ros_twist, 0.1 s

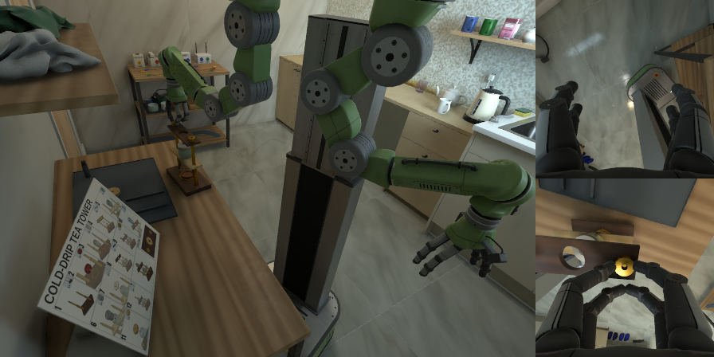R 61 -628 259, 0 0 -100, -9 -100 0, 21, tips 18 -18 147, 18 18 146, -18 7 142, -18 -6 142. L 53 463 237, 0 0 -100, 67 -74 0, 126, tips 18 74 147, 18 -74 147, -18 -74 147, -18 74 147. Base. Camera 722 396 791, -65 -51 -57, -65 76 7

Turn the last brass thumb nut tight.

right_twist: {linear: {x: 0.009, y: 0.027, z: -0.005}, angular: {x: 0.00, y: 0.00, z: -1.49}}
right_gripper: {position: 0.006}
right_thumb: {thumb_x: 0.000, thumb_y: 0.000, thumb_z: 0.000}
right_index: {index_x: 0.000, index_y: 0.000, index_z: 0.000}
right_middle: {middle_x: 0.000, middle_y: 0.000, middle_z: 0.000}
right_ring: {ring_x: 0.000, ring_y: 0.000, ring_z: 0.000}
left_twist: {linear: {x: 0.000, y: 0.000, z: 0.000}, angular: {x: 0.00, y: 0.00, z: 0.00}}
left_gripper: {position: 0.126}
left_thumb: {thumb_x: 0.000, thumb_y: 0.000, thumb_z: 0.000}
left_index: {index_x: 0.000, index_y: 0.000, index_z: 0.000}
left_middle: {middle_x: 0.000, middle_y: 0.000, middle_z: 0.000}
left_ring: {ring_x: 0.000, ring_y: 0.000, ring_z: 0.000}
cmd_vel: {linear: {x: 0.000, y: 0.000}, angular: {z: 0.00}}
